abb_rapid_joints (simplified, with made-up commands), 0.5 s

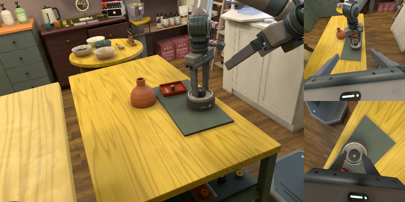R joints -55 143 48 102 115 -68 117, 604 -254 81, 0 0 -100, 92 38 0, 63. L joints 78 22 -39 104 -87 90 -4, 587 -28 284, 10 -74 -67, -99 -13 0, 128. Torso joints 593. Camera 1079 499 568, -28 -82 -51, -91 39 -12
T_ROB_R: MoveAbsJ [-54.6,143.1,48.1,102.3,115.1,-67.7,117.4], v10, fine, tool0;
T_ROB_R: g_MoveTo 62.6;
T_ROB_L: MoveAbsJ [78.4,21.6,-39.1,104.0,-86.8,89.5,-3.9], v10, fine, tool0;
T_ROB_L: g_MoveTo 128.0;
Set_torso [592.7];

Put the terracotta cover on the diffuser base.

T_ROB_R: MoveAbsJ [-52.2,139.0,54.5,100.2,111.4,-73.6,75.5], v150, fine, tool0;
T_ROB_L: MoveAbsJ [78.5,21.5,-39.1,103.9,-86.8,89.5,-3.9], v10, fine, tool0;
